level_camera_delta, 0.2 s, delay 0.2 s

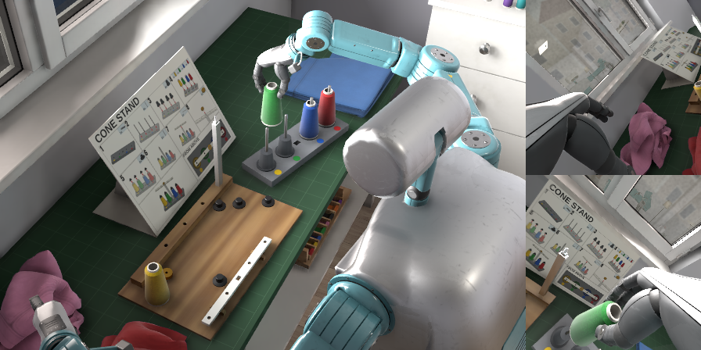R 25 1027 1385, -1 100 -1, -81 0 58, 32, tips 15 23 124, 24 70 125, 6 70 125. L -348 1037 690, -19 93 31, 53 36 -77, 96, tips 15 12 123, 21 -106 124, 4 -106 125. Base. Camera 2034, 0 69 73, 100 0 0

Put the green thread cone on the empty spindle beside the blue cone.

R539515557501510500485t501516496i499491498m500491497 L500500500
